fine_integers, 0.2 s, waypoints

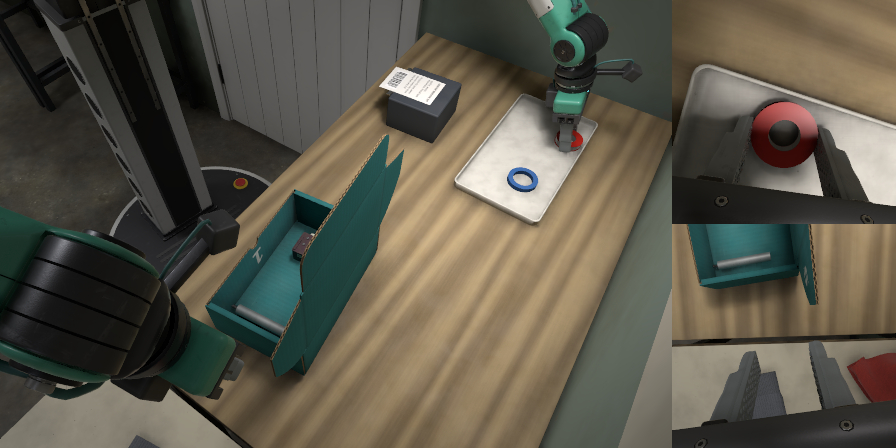R 704 -249 1036, -8 25 -97, 94 35 1, 41. L 697 560 799, 26 8 -96, 33 -94 1, 50. Base. Camera 923 -278 1502, -44 40 -81, 68 74 -1
70353,-24857,103611,-16700,-24009,-2321,4108,69692,56040,79873,-30314,-5215,-4191,5038,0,0,0

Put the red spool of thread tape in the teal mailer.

70369,-24855,103604,-16702,-24009,-2313,4108,69759,56090,82345,-30319,-5223,-4190,4538,-6,0,3
